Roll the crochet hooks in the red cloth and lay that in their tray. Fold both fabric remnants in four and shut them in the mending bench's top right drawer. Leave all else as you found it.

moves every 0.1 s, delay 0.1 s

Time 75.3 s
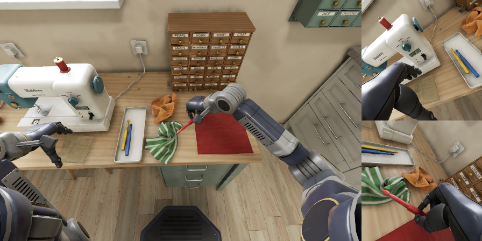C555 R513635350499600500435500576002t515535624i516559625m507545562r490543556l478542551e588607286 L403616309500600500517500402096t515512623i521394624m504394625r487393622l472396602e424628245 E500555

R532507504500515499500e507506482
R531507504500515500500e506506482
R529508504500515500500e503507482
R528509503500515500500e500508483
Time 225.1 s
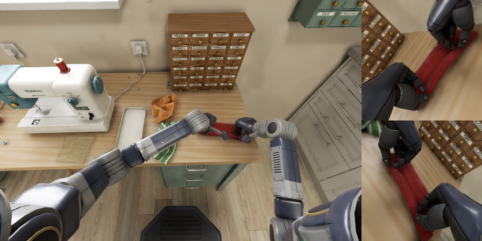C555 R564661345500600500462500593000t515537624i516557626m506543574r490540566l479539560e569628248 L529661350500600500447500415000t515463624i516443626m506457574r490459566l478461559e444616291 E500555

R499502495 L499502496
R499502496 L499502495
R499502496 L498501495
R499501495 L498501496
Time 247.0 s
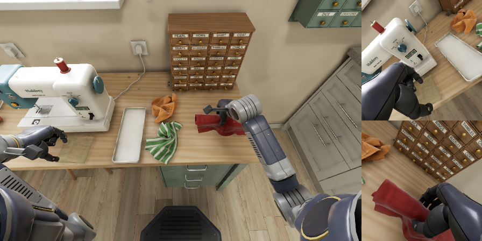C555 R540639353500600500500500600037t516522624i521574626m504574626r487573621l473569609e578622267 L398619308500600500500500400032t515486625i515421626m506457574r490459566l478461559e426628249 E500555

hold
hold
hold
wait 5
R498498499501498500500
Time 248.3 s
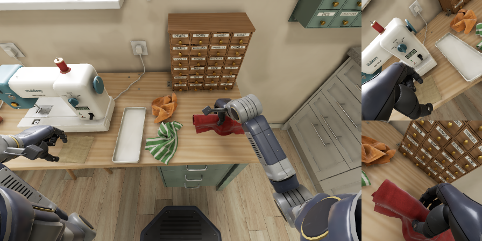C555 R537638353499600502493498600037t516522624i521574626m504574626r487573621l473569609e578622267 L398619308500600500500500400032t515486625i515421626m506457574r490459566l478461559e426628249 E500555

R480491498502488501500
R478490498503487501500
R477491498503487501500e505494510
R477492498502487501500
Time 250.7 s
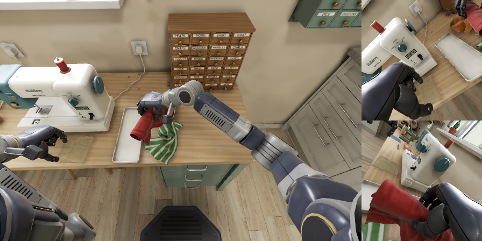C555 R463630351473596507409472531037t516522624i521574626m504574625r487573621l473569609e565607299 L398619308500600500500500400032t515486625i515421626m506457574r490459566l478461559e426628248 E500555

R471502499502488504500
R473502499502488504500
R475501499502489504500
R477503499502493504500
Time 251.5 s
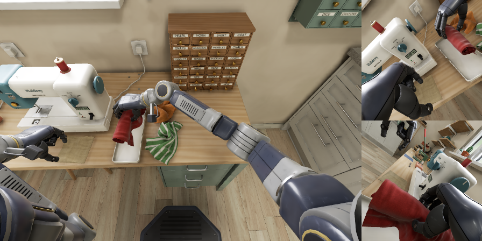C555 R439634351462593502408462506037t516522624i521574626m504574625r487573621l473569609e546602305 L398619308500600500500500400032t515486625i515421626m506457574r490459566l478461559e426628248 E500555

R483510499501498503500
R486510499500498503500
R488508499500498503500
R492505499
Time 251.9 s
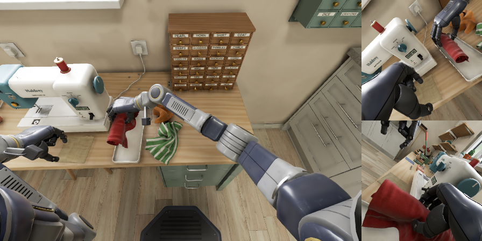C555 R432639351459591501409459503037t516522624i521574626m504574625r487573621l473569609e538602304 L398619308500600500500500400032t515486625i515421626m506457574r490459566l478461559e426628248 E500555

R495503499501499501500
R498501499
hold
hold
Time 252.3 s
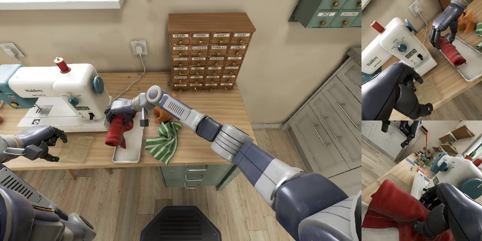C555 R430641351458591501409458502037t516522624i521574626m504574625r487573621l473569609e534601304 L398619308500600500500500400032t515486625i515421626m506457574r490459566l478461559e426628248 E500555

hold
L501499499
R502499499
hold
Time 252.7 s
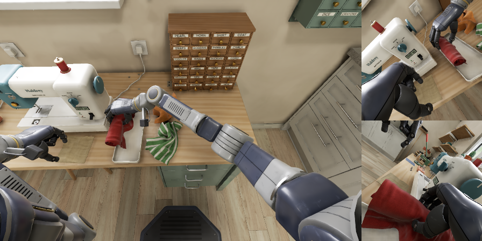C555 R430641351458591501409458502037t516522624i521574626m504574625r487573621l473569609e534601304 L398619308500600500500500400032t515486625i515421626m506457574r490459566l478461559e426628248 E500555

hold
R502498499
hold
hold
hold
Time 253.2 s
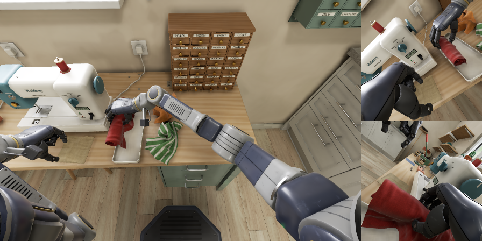C555 R430640351458591501409458502037t516522624i521574626m504574625r487573621l473569609e535601304 L398619308500600500500500400032t515486625i515421626m506457574r490459566l478461559e426628248 E500555

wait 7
R500499498
R498500497500500501500
R496500495
R495500494500499501500
R494501494
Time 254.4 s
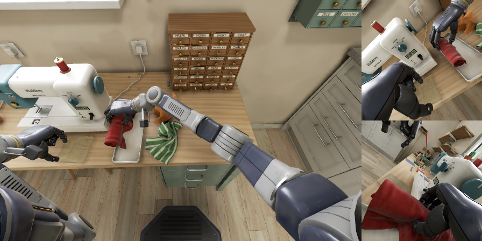C555 R429641350457590500410457502037t516522624i521574626m504574625r487573621l473569609e534602304 L398619308500600500500500400032t515486625i515421626m506457574r490459566l478461559e426628248 E500555

R495502494500500502500
R496502495500500502500
R497503495
R498503496501499501500
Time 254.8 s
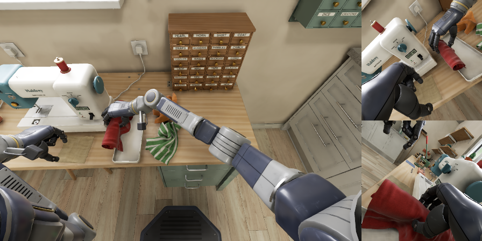C555 R426642348455590500410455501037t516522624i521574626m504574625r487573621l473569609e532602302 L398619308500600500500500400032t515486625i515421626m506457574r490459566l478461559e426628248 E500555

R500504497
R501505498500500501500
R502506498
R502507498
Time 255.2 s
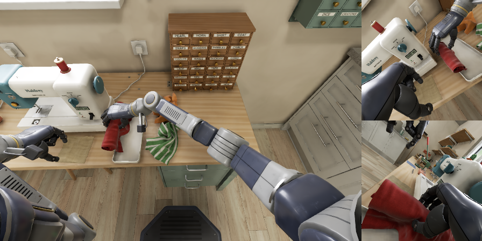C555 R425644347455589500411455500037t516522624i521574626m504574625r487573621l473569609e531603301 L398619308500600500500500400032t515486625i515421626m506457574r490459566l478461559e426628248 E500555

R502507498
R502507498
R503506498
R504504499500500498500
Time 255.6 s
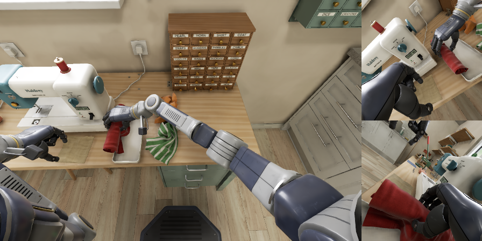C555 R426648347454589500411454501037t516522624i521574626m504574625r487573621l473569609e531604300 L398619308500600500500500400032t515486625i515421626m506457574r490459566l478461559e426628248 E500555

R505503499500500497500
R506502499500500497500e503496504
R507502499500500497500e505497504
R508501500501500497500
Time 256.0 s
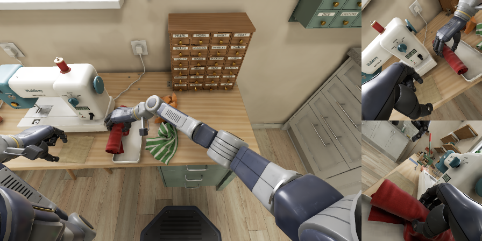C555 R428650346458591500409458501037t516522624i521574626m504574625r487573621l473569609e532604301 L398619308500600500500500400032t515486625i515421626m506457574r490459566l478461559e426628248 E500555

R509501499500500497500
R509501498500500497500
R510502499500500497500
R509501499500500496500
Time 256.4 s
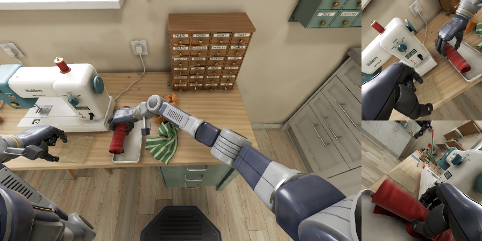C555 R431651347462593500407462501037t516522624i521574626m504574625r487573621l473569609e534604302 L398619308500600500500500400032t515486625i515421626m506457574r490459566l478461559e426628248 E500555

R508502499500500496500
R507502499500500495500
R507502499500500494500
R507501499500499494500
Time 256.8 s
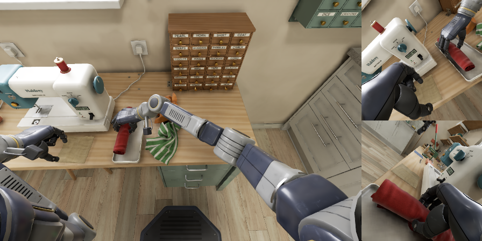C555 R435652347468595500405468501037t516522624i521574626m504574625r487573621l473569609e536603303 L398619308500600500500500400032t515486625i515421626m506457574r490459566l478461559e426628248 E500555

R507502499500499494500
R506503499500500494500
R506503499501500494500
R506502499501500495500
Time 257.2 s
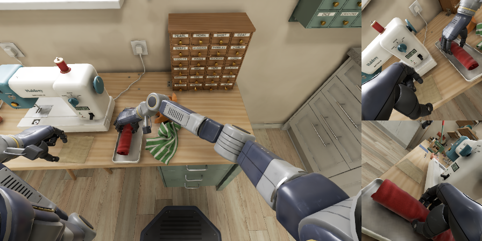C555 R437654347478597499403478500037t516522624i521574626m504574625r487573621l473569609e536601304 L398619308500600500500500400032t515486625i515421626m506457574r490459566l478461559e426628248 E500555

R506501499500500495500
R504501499500500496500
R503501498500500498500
hold
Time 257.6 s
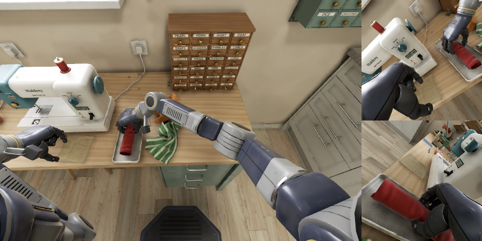C555 R440655347485599500401485500037t516522624i521574626m504574625r487573621l473569609e536599306 L398619308500600500500500400032t515486625i515421626m506457574r490459566l478461559e426628248 E500555

R501499499500500500500
hold
hold
hold
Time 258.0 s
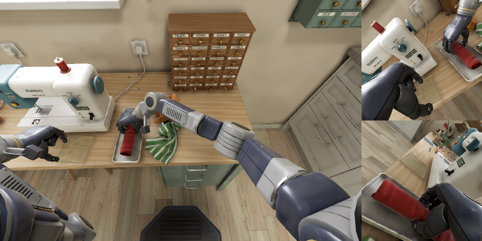C555 R440655347486599500401486500037t516522624i521574626m504574625r487573621l473569609e536599306 L398619308500600500500500400032t515486625i515421626m506457574r490459566l478461559e426628248 E500555

R501500499500500499500
R501501499500500497500
R500502499501500496500
R500503499501500496500
R500504498500500496500
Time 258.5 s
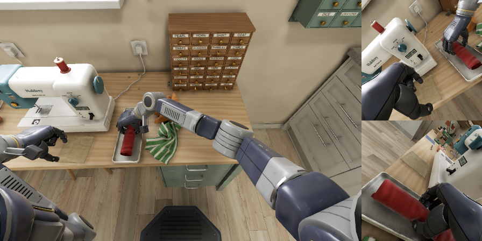C555 R440656347489599500401489500037t516522624i521574626m504574625r487573621l473569609e534598306 L398619308500600500500500400032t515486625i515421626m506457574r490459566l478461559e426628248 E500555

R500504498500500496500
R500503499500500496500
R500503499500500496500
R500503499
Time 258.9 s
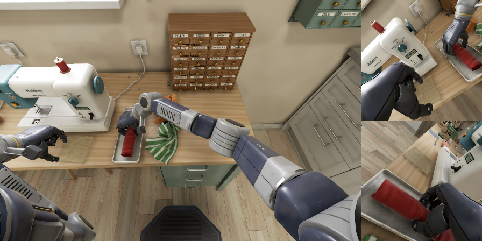C555 R440658346496600500400496500037t516522624i521574626m504574625r487573621l473569609e531596306 L398619308500600500500500400032t515486625i515421626m506457574r490459566l478461559e426628248 E500555

R500503499501500499500
R500503499
R501504499
R501504499500500499500
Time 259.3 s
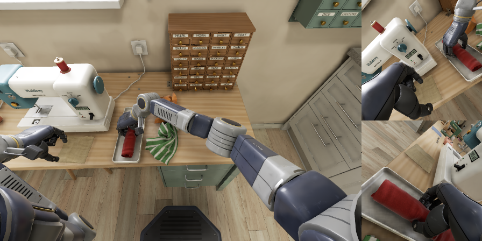C555 R439660346499600501400499500037t516522624i521574626m504574625r487573621l473569609e529596306 L398619308500600500500500400032t515486625i515421626m506457574r490459566l478461559e426628248 E500555

R501503499
R501503499
R501505499
R501499499
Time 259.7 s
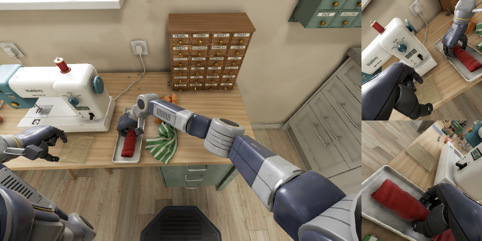C555 R439661347500600500400500500037t516522624i521574626m504574625r487573621l473569609e528595306 L398619308500600500500500400032t515486625i515421626m506457574r490459566l478461559e426628249 E500555

Rm500494499
hold
hold
hold
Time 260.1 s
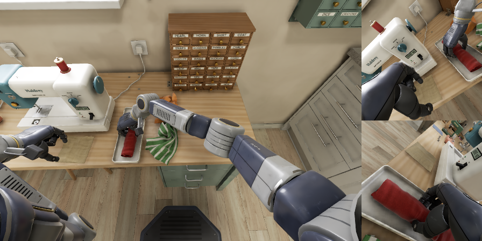C555 R439661347500600500400500500037t516522624i521574626m504574626r487573621l473569609e528595306 L398619308500600500500500400032t515486625i515421626m506457574r490459566l478461559e426628248 E500555

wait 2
R500499498
Rt500513498i500492499m500495499l500501500
R500499498t500502499i500499499m500500499r500503500l500507500
R500498499t499492501i500507500m500507500r500508500l500513500
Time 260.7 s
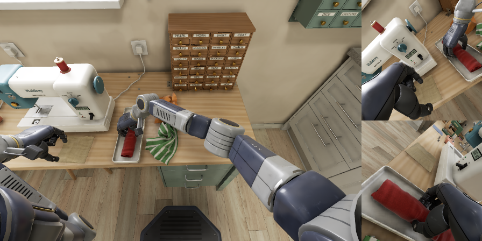C555 R439661346500600500400500500037t516522624i521574626m504574626r487573621l473569609e528595306 L398619308500600500500500400032t515486625i515421626m506457574r490459566l478461559e426628248 E500555

R499498499t500490500i500508500m500508500r500509500
Rt500490500i500508500m500507500l500507500
Rt500496500i500503500m500503500l500503500
Rl500502500
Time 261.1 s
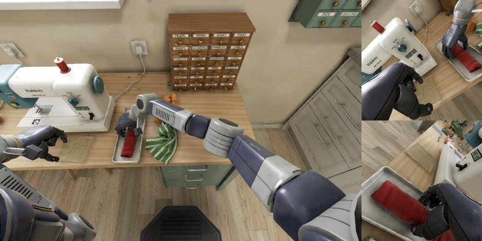C555 R438661346500600500400500500054t515513624i521581626m504581626r487581621l473582609e527595306 L398619308500600500500500400032t515486625i515421626m506457574r490459566l478461559e426628248 E500555

Rt500501500i500499500m500499500
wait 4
R501498499t500499500i500501500m500501500r500501500l500501500
R501497499
R501495499t500498500i500502500m500502500r500501500l500502500
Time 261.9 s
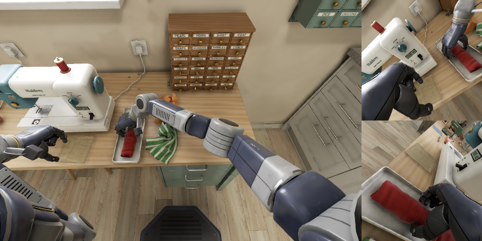C555 R439661346500600500400500500055t515512624i521582625m504582625r487582621l473584609e527595306 L398619308500600500500500400032t515486625i515421626m506457574r490459566l478461559e426628248 E500555

R501494499i500501500l500501500
R501493499t500498500i500502500m500502500r500502500l500501500
R501492499i500501500l500501500
R500490499t500498500i500502500m500502500
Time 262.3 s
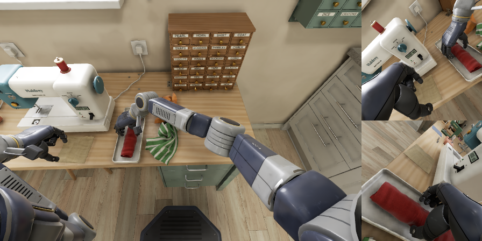C555 R439659346500600501400500500058t515510624i521584625m504583625r487584621l472586609e528595306 L398619308500600500500500400032t515486625i515421626m506457574r490459566l478461559e426628248 E500555

R501490499500501500500i500501500m500501500l500501500
R502489499i500501500m500501500r500501500l500501500
R502488498500501500500t500499500m500501500
R502486498500501500500t500499500i500501500r500502500l500501500
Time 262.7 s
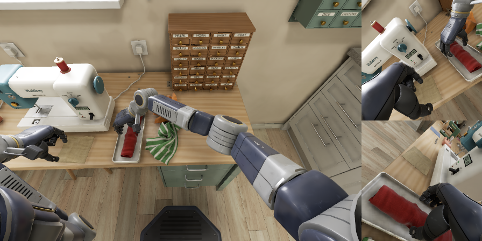C555 R439654346500600501400500501061t515509624i521585625m504585625r487585621l472588609e529594307 L398619308500600500500500400032t515486625i515421626m506457574r490459566l478461559e426628248 E500555

R503484498499502500500t500499500m500501500
R503484498t500499500i500502500m500501500l500501500
R502485497500501500500t500499500m500501500
R502487498t500499500m500501500
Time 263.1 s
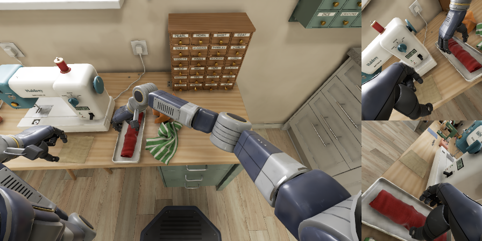C555 R439648346500600500400500503063t515508624i521586625m504586625r487587621l472589609e532593309 L398619308500600500500500400032t515486625i515421626m506457574r490459566l478461559e426628248 E500555

R502489499
R502493499
hold
R501499498
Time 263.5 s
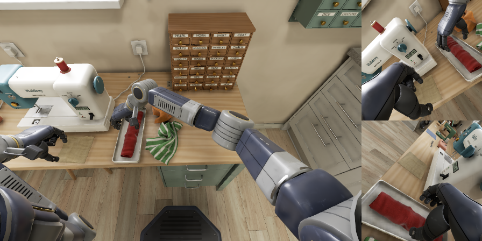C555 R440644346500600500400500504064t515507624i521587625m504587625r487587621l472589609e533592310 L398619308500600500500500400032t515486625i515421626m506457574r490459566l478461559e426628248 E500555

hold
hold
R505497499500502500500
R510493499500505500500e512499504
R515490499500507500500
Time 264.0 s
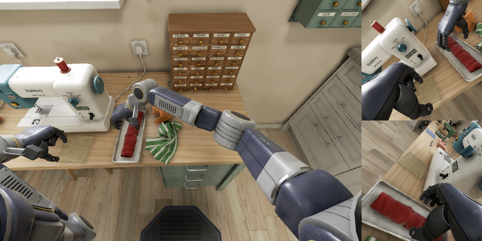C555 R441644345500600500400500506064t515507624i521587625m504587625r487587621l472589609e534592310 L398619308500600500500500400032t515486625i515421626m506457574r490459566l478461559e426628248 E500555

R519487499500509500500
R524486499500511500500
R527485499500513500500
R528488499500513500500
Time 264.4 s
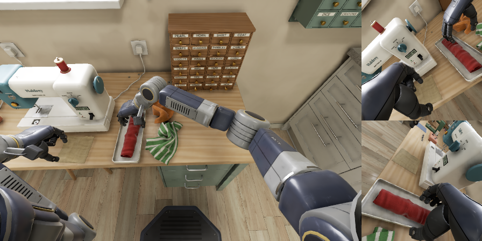C555 R449638346500600500402500521064t515507624i521587625m504587625r487587621l472589609e544594311 L398619308500600500500500400032t515486625i515421626m506457574r490459566l478461559e426628248 E500555

R529492499500513499500
R529496500500513499500e525506495
R529499500500513500500e525507493
R530500500500513500500
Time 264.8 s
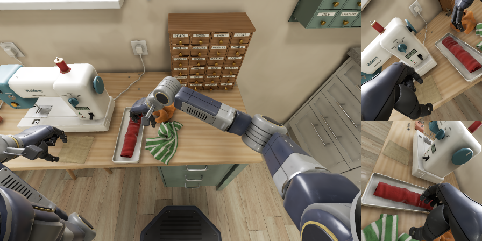C555 R462635346500600500408500540064t515507624i521587625m504587625r487587621l472589609e556597309 L398619308500600500500500400032t515486625i515421626m506457574r490459566l478461559e426628248 E500555

R530500499500513500500
R530499500500513500500
R530499501500513500500
R531500501500513499500
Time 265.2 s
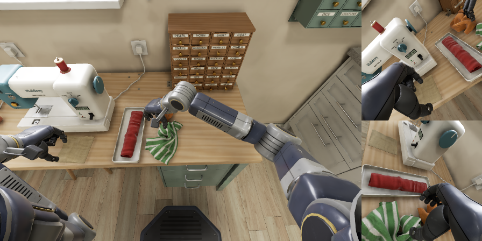C555 R474635346499600500418499557064t515507624i521587625m504587625r487587621l472589609e566601304 L398619308500600500500500400032t515486625i515421626m506457574r490459566l478461559e426628248 E500555

R531501501500513499500e518506488
R531501501499513500500
R530501502500513500500
R528502501500512499500
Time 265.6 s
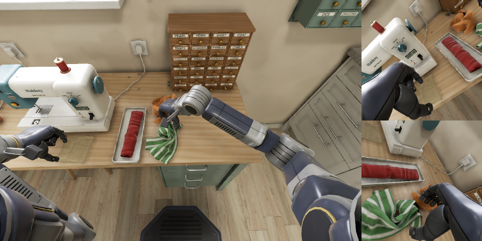C555 R488636347500600500431500573064t515507624i521587625m504587625r487587621l472589609e574605298 L398619308500600500500500400032t515486625i515421626m506457574r490459566l478461559e426628248 E500555

R525501501500510499500
R519501501500507500500
R513501500500505500500
R507500500
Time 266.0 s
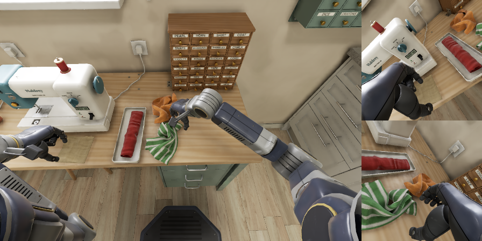C555 R497637348500600500442500581064t515507624i521587625m504587625r487587621l472589609e579609292 L398619308500600500500500400032t515486625i515421626m506457574r490459566l478461559e426628249 E500555

hold
hold
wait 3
Rt500497500i499503500m500495499r500499500
Rt500492501i497509501m500478490r501485496l501493501
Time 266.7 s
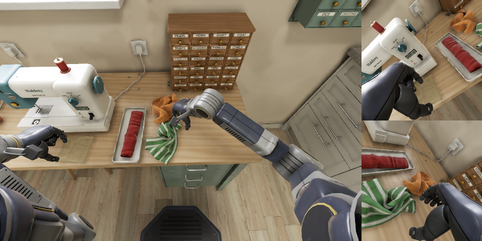C555 R498637348500600500443500582064t515507624i521587625m504587625r487587621l472589609e579609291 L398619308500600500500500400032t515486625i515421626m506457574r490459566l478461559e426628248 E500555

Rt500486500i495515500m501464472r501465481l504471497
Rt500484499i495514498m502465460r502458458l507451476
Ri497509498m503480462r502473454l506460455
Rr502489470l502482457
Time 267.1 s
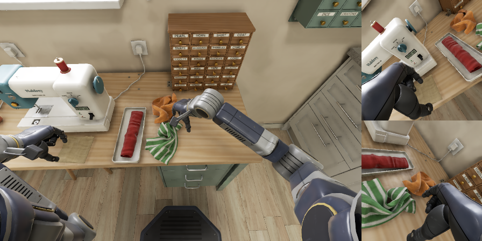C555 R498637348500600500443500582068t515493625i517602625m505550598r488551600l477557604e579609291 L398619308500600500500500400032t515486625i515421626m506457574r490459566l478461559e426628248 E500555

Rm500499491r501498489
Rm500500497r500500497l500503493
Rr500500496l500501497
Rr500500498
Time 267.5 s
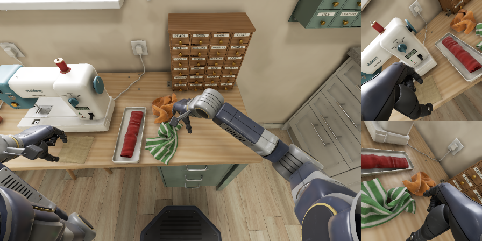C555 R498637348500600500443500582071t515488623i516604624m506543575r490540570l479539562e579609291 L398619308500600500500500400032t515486625i515421626m506457574r490459566l478461559e426628248 E500555

Rr500500498
Rr500500498
R501500499500501500500i499501500
R501500501500503500500r500500499
R501500504500505500500t500503501i500498501
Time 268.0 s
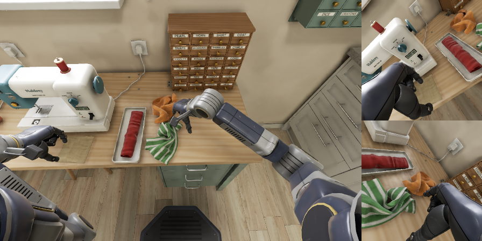C555 R498637348500600500443500582071t515488623i515604624m506543575r490540566l478539560e579609291 L398619308500600500500500400032t515486625i515421626m506457574r490459566l478461559e426628248 E500555

R502500508500508500500
R502501510500510500500t500504501i500496501
R502502512500512500500t500508502i500492502m500500499r500500499l501500499e494498506
R502502512501514500500t500504500i500498500r500500501l501500500e493498507
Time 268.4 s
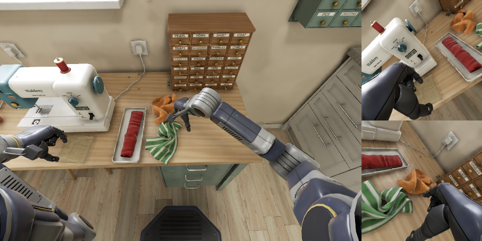C555 R499637352500600500453501588066t515491624i515600625m506543575r490540566l478539560e577609292 L398619308500600500500500400032t515486625i515421626m506457574r490459566l478461559e426628248 E500555

R503503512501515500500t500504500i500501499r500500501
R502504511500515500500t500502499i500504498
R502505511500515500500t500503499i500504498m500500501
R502505511500514500500t500504500i500499498r500500499
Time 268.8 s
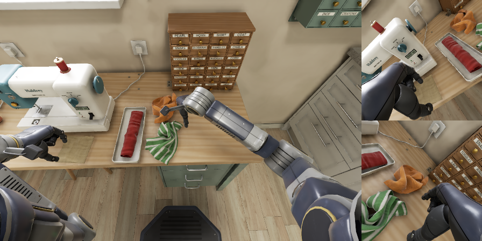C555 R499638357500600500473500596056t515497625i515593627m506543574r490540567l479539560e573608295 L398619308500600500500500400032t515486625i515421626m506457574r490459566l478461559e426628248 E500555

R502506509500514500500t500501500i500500499
R502506508501515500500t500506501i500501500m500500499l500500499
R502506507501515500500t500505500i500502499m499500500l500500499
R502506507500514500500i500493499l500499500
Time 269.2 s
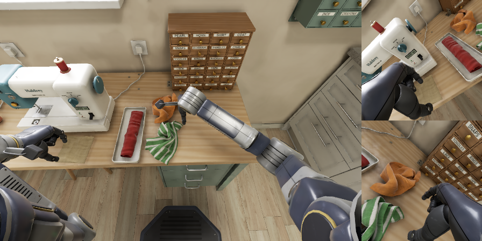C555 R500641362500600500495500600053t515501624i515594626m506543574r490540566l479539560e568609297 L398619308500600500500500400032t515486625i515421626m506457574r490459566l478461559e426628248 E500555

R502507506500514500500t500503500i500493499l500500501
R501507505500514500500t500504500i500491499e489497506
R501508504500515500500t500504500i500496500m501500500e488496506
R501508503501515500500t500508500i500496500
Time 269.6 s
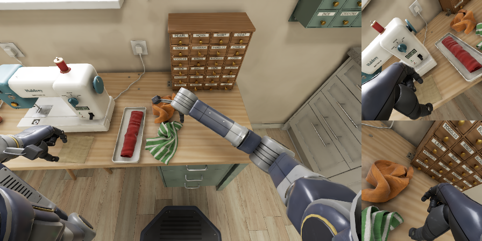C555 R501644365500600500516500599044t515506625i515586626m505543574r490540566l479539560e563608298 L398619308500600500500500400032t515486625i515421626m506457574r490459566l478461559e426628248 E500555

R501507502501514500500t500503500i500495500
R501508501500514500500t500503500
R501508501500512500500t500503500i500495500
R501509499500510500500i500496500
